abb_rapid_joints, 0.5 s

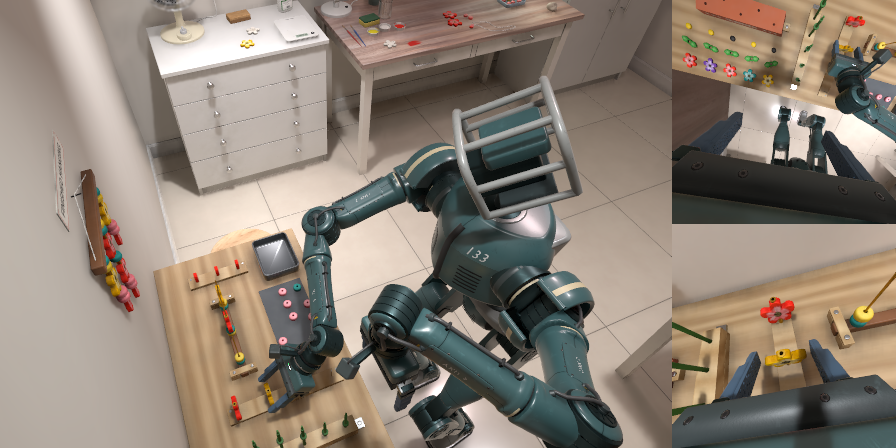R joints 74 7 -91 79 30 -74 -97, 600 33 57, 70 -1 -71, -2 -100 -1, 68. L joints 130 43 -98 94 121 -107 54, 416 206 369, 0 0 -100, 0 -100 0, 110. Torso joints 352. Base. Camera 633 484 1165, -27 -59 -76, -91 40 0
T_ROB_R: MoveAbsJ [73.6,6.6,-90.7,78.6,29.9,-74.5,-97.1], vmax, fine, tool0;
T_ROB_R: g_MoveTo 68.3;
T_ROB_L: MoveAbsJ [129.8,43.1,-97.6,94.5,121.0,-107.2,54.3], vmax, fine, tool0;
T_ROB_L: g_MoveTo 110.0;
Set_torso [352.3];
Set_base [0.0,0.0,0.0];

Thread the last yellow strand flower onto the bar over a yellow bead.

T_ROB_R: MoveAbsJ [72.8,6.5,-91.2,78.1,29.2,-73.7,-96.7], vmax, fine, tool0;
T_ROB_R: g_MoveTo 45.3;
Set_base [-0.2,0.1,0.0];
